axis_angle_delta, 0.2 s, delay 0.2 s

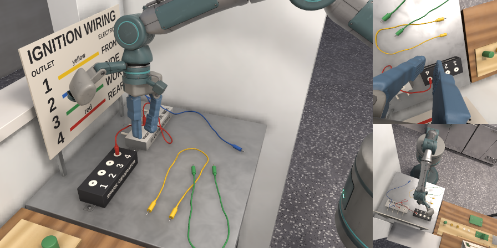R 666 286 1026, -9 17 -98, 37 92 12, 22. Camera 221 803 1499, 42 -72 -55, -86 -52 1

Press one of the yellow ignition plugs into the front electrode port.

position: -4.9 2.8 -0.4; rotation: 0.45 0.50 -0.74 27.0; gripper: 2.8
